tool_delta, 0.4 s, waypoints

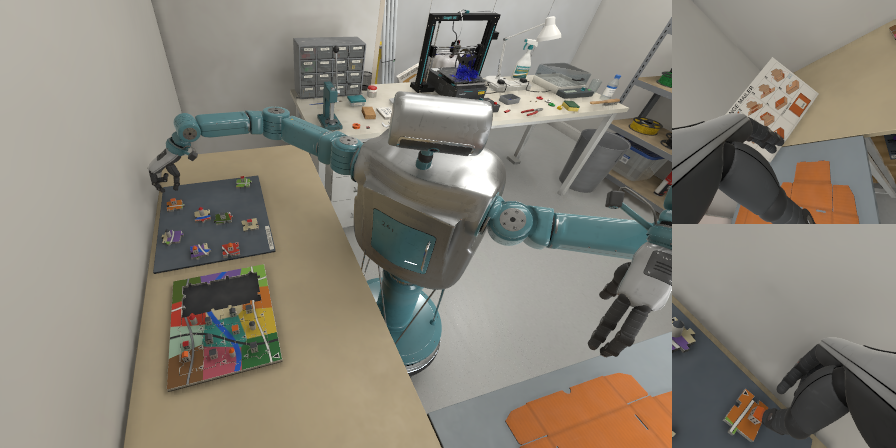R -523 691 898, 0 100 0, -94 0 -35, 13, tips 15 27 125, 15 67 126, 7 43 74. L 455 451 292, 0 100 0, 59 0 81, 96, tips 15 12 123, 21 -106 124, 4 -106 125. Base. Camera 1578, 3 68 74, 100 -5 0

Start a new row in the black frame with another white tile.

R493501503500500498499t500499500i500500500m500499500 L500500500 B500500500
